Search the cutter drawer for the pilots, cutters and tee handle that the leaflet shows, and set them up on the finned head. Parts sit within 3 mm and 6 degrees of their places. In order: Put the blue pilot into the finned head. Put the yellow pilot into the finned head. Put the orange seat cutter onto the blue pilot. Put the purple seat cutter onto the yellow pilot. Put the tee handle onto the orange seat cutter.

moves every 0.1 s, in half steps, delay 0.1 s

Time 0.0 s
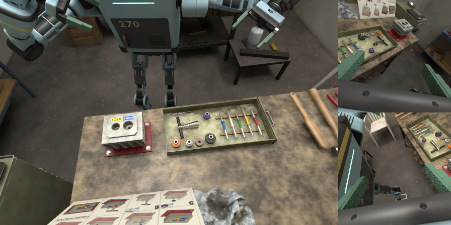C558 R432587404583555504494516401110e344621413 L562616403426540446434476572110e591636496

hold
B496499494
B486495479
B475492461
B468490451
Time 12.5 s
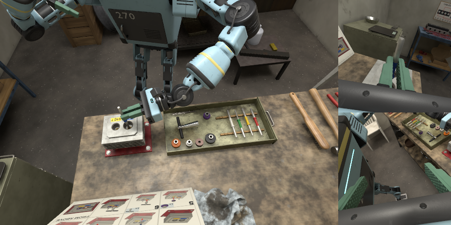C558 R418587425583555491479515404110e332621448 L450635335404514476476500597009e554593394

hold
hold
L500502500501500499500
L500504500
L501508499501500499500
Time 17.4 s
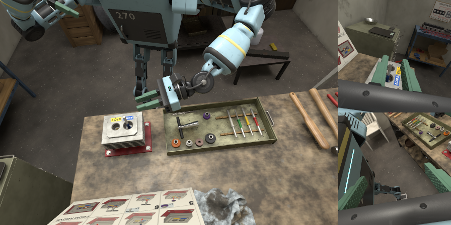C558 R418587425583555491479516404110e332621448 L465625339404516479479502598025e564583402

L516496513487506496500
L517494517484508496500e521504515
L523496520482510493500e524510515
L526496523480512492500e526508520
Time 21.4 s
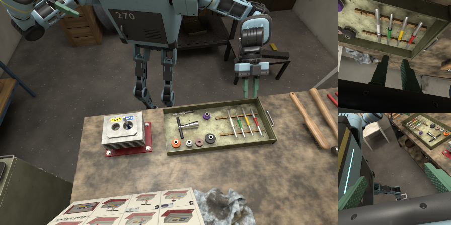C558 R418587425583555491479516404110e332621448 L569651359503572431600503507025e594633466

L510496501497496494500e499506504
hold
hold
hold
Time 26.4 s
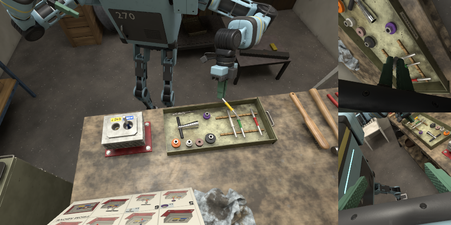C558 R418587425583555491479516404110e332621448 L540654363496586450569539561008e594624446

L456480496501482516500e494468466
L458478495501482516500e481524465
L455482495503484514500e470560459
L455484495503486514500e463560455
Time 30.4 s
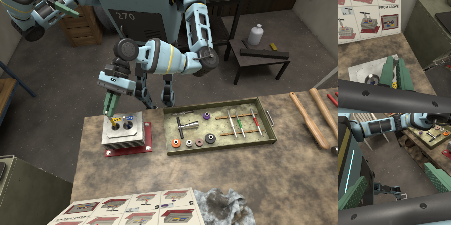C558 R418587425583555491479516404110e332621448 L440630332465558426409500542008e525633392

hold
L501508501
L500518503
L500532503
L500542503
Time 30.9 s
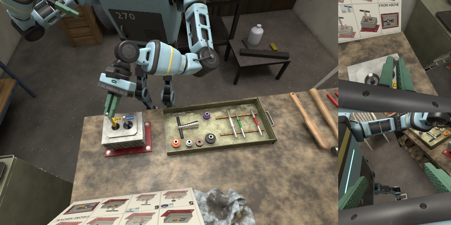C558 R418587425583555491479516404110e332621448 L440632332465558426409500542008e526634392

L500540503
L500534503
L500520500
L500512500
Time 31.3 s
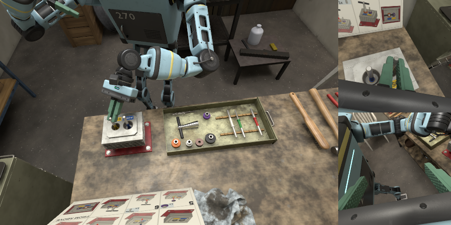C558 R418587425583555491479516404110e332621448 L440640332465558426409500542008e527638394

hold
hold
L500504500500498500518
hold
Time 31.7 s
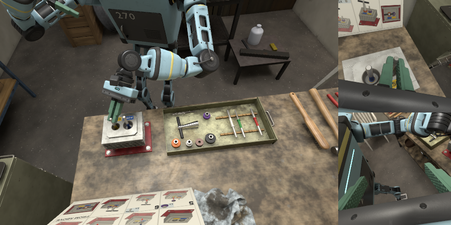C558 R418587425583555491479516404110e332621448 L440641332465558426409500542008e527639395

hold
hold
hold
hold
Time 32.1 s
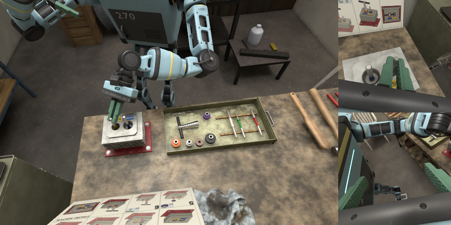C558 R418587425583555491479516404110e332621448 L440641333466557426409500541015e527639395

hold
hold
hold
hold
L500492500
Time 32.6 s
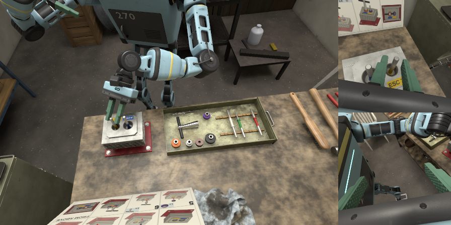C558 R418587425583555491479516404110e332621448 L440641332466558426409500541026e527639395

L500480500
L503462500
L510448499503496500503
L527442496504490499500
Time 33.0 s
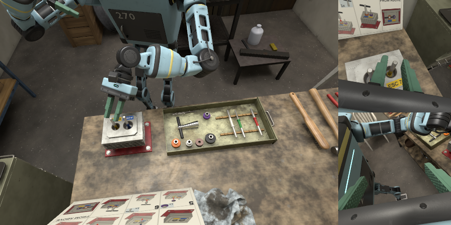C558 R418587425583555491479516404110e332621448 L440635332466558426409500541027e526637394

L545448491504484499500
L565470488507480499500
L581496487507478499503
L589528487507478499500
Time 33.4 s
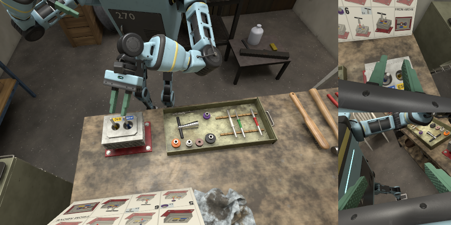C558 R418587425583555491479516404110e332621448 L451627331476561425404499529032e528632391

L590550485507480499500
L586566487507480499500
L582570488506482497500
L581576490504482499500
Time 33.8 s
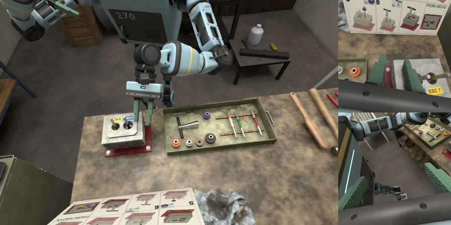C558 R418587425583555491479516404110e332621448 L470638327488565425401499515032e539635396

L579576488504482499500
L575578490507480499500
L571576491507480499500
L559570494507482499500
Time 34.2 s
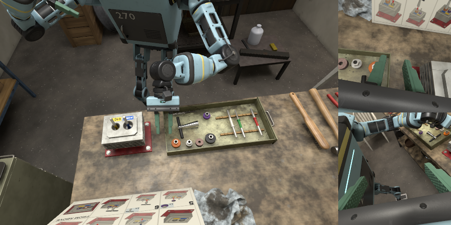C558 R418587425583555491479516404110e332621448 L487654325499569427400499501032e549641402

L547558496504484499500
L525538497501490499500
L513524499501494499500
L506512500
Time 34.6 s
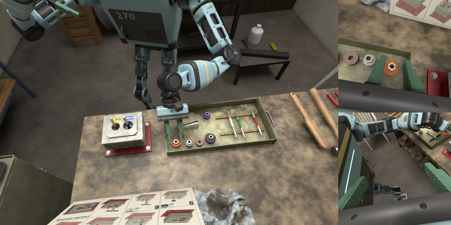C558 R418587425583555491479516404110e332621448 L495665323506570429400500491032e553644406

hold
hold
hold
L499504499500492500496e496494493
L499510499500484500500e487492487
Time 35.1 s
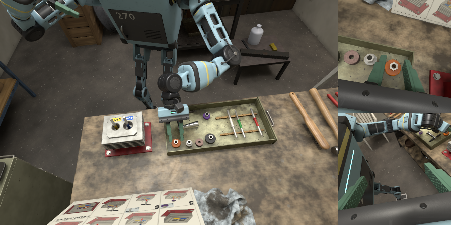C558 R418587425583555491479516404110e332621448 L495666324507571430400500490032e553645407

L499520496500482500500e484492487
L499526496500484500500e484492487
L500524497500488500500e493492490
L500516500e500492494
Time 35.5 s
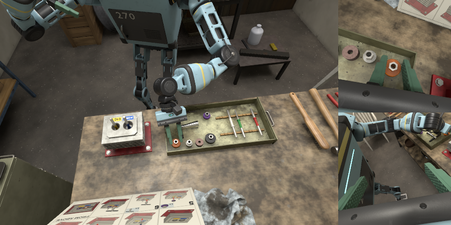C558 R418587425583555491479516404110e332621448 L495670323515571431402500479028e550643404

L501508501
hold
hold
hold
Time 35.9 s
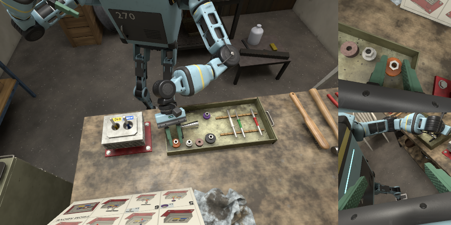C558 R418587425583555491479516404110e332621448 L495672323517571431403500476028e550642403

hold
L500500500501500499472
hold
hold
hold
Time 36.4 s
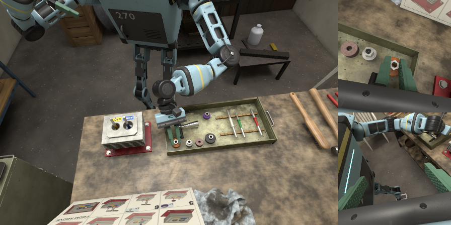C558 R418587425583555491479516404110e332621448 L495672323517571432403500476016e550642403

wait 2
L500494500
L500486500e507484493
L497468497e508468486
L493452499499502501500
L483432503
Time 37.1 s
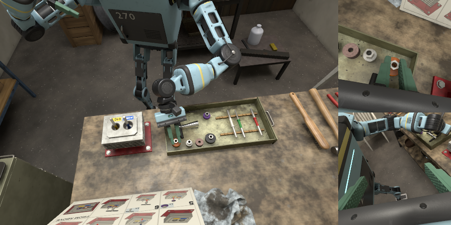C558 R418587425583555491479516404110e332621448 L495669323517571432403500476015e551639402

L472422506501504501500
L456414507500506500500e477458469
L445414510500506500500e472444463
L435414512500504500500e464430462
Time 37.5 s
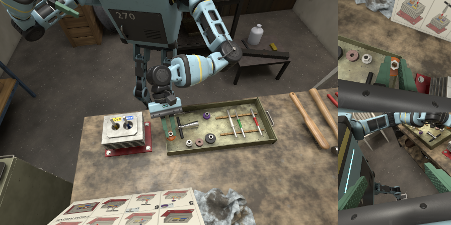C558 R418587425583555491479516404110e332621448 L489654324514571431402500479015e548632397

L431416513500506500500e459422462
L425422516500506500500e453424468
L422430516501506501500e446432472
L417436516499506501500e442430476
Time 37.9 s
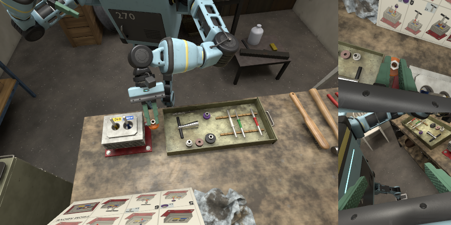C558 R418587425583555491479516404110e332621448 L475636327512571431401500483015e539616389

L421458517500506500500e441452483
L427470514499506501500e443474489
L439488513500506503500
L459502510500506500500
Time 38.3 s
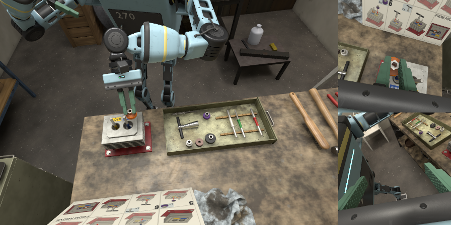C558 R418587425583555491479515404110e332621448 L458626331508571430401500488015e527606386

L475504506
L489504503
hold
hold
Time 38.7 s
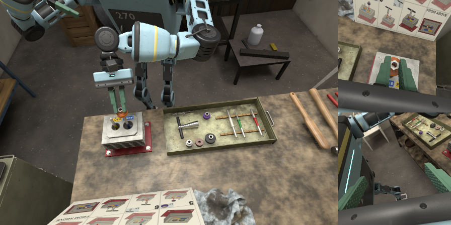C558 R418587425583555491479516404110e332621448 L451626332507571430400500490015e522606385

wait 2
L500504500
L500510497499502501500
L500516497
L501516499
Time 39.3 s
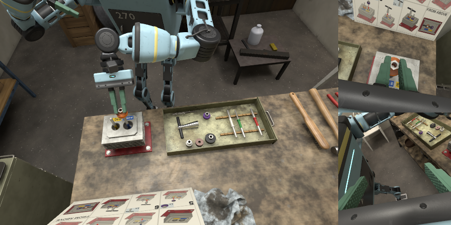C558 R418587425583555491479516404110e332621448 L451628332506571429400499491015e522607385

L500518500
L500524500
L500534500
L500544500
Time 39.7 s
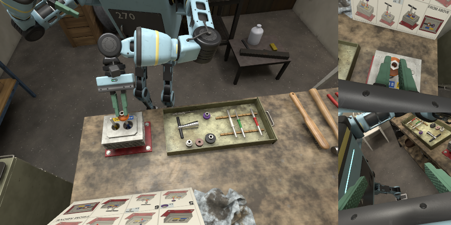C558 R418587425583555491479516404110e332621448 L451632332505570429400499491015e523609385

L500548500
L500550500
L500542500
L501534499
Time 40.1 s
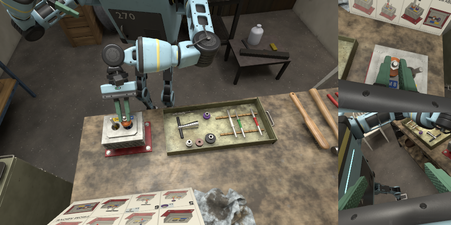C558 R418587425583555491479516404110e332621448 L451642332505571429400499491016e524614386

L501520499
L501510499
hold
L500504497
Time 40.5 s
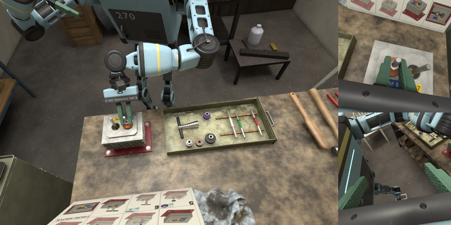C558 R418587425583555491479515404110e332621448 L451646332505570429400499491015e524617387

hold
hold
L500506497501500499511
hold
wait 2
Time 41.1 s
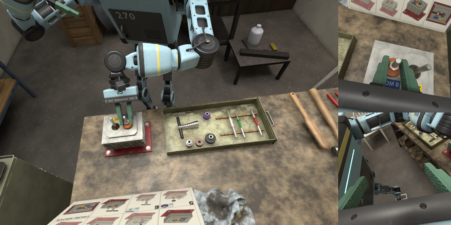C558 R418587425583555491479516404110e332621448 L451647332506570429400499491026e524617387

hold
hold
L499498504
L499490510500500500503
L502476521
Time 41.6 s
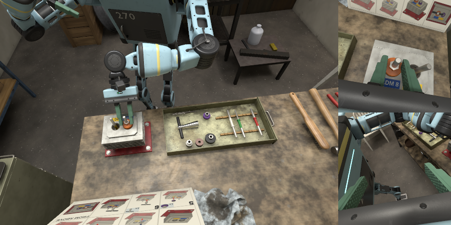C558 R418587425583555491479516404110e332621448 L451646332506571430400499491028e524617387

L510466532e516478499
L528464537e535464498
L551470537e554464503
L575486532e575482512
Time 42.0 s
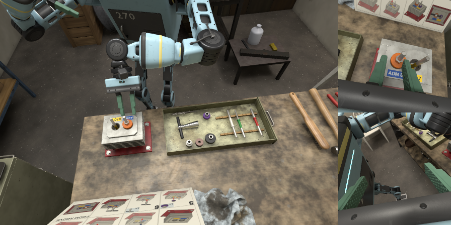C558 R418587425583555491479516404110e332621448 L456640339506570429400499491029e527612386

L593500525503500500503e591496522
L602512519e598504532
L606522518500498500500e602508542
L606524518
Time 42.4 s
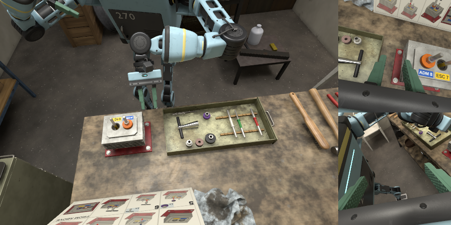C558 R418587425583555491479516404110e332621448 L475640344505571430400499491032e546610391

L606530518
L603532518
L603534518
L600536518
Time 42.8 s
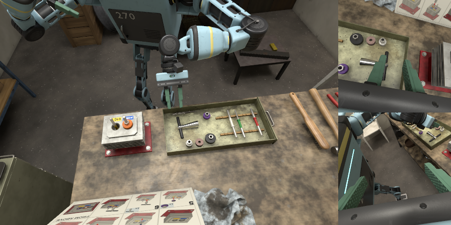C558 R418587425583555491479516404110e332621448 L498647348506571429400499491032e568612403

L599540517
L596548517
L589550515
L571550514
